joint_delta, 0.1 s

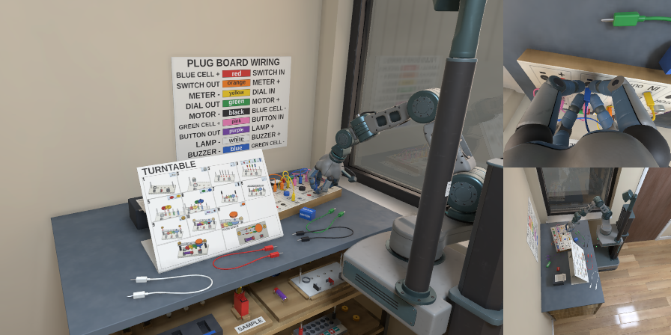R joints 99 -114 26 101 5 24 -50, 543 -58 67, 47 4 -88, 41 88 26, 17, tips 0 -18 157, 18 0 158, 0 18 157, -18 0 157. Torso joints 562. Base. Camera -468 866 610, 81 -49 -33, -51 -86 2

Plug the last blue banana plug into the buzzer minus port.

R500501505502499495500485t500500501i500500500m500484492r517500491 B500500500
